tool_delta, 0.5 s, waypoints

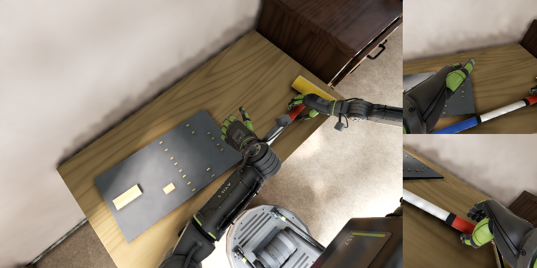R 404 825 441, -40 91 7, -70 -35 62, 46, tips 15 16 124, 21 77 125, 4 77 125, -13 78 122, -27 79 109. L 146 643 273, 40 86 32, 73 -9 -67, 0, tips 64 -96 80, 23 -81 105, 5 -84 111, -14 -79 106, -31 -69 91. Base. Camera 1668, 0 92 38, 100 0 0

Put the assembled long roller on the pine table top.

R517529416500500500501t500500500i500500500m500501500r500500500l500500500 L500500500t500501500i500500500m500499500r500500500l500500500 B500500500
